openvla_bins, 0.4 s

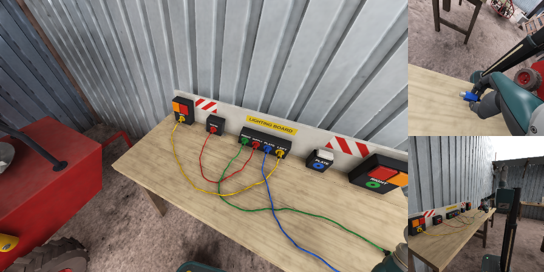R 468 419 391, 22 64 73, -66 66 -37, 14, tips 15 33 123, 23 63 125, 5 61 124, -10 41 57, -22 41 52. Base. Camera 622, 0 -70 -71

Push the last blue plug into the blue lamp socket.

132 62 154 122 74 55 0 128 132 126 128 127 127 128 126 127 127 129 127 128 128 128 128 128 128
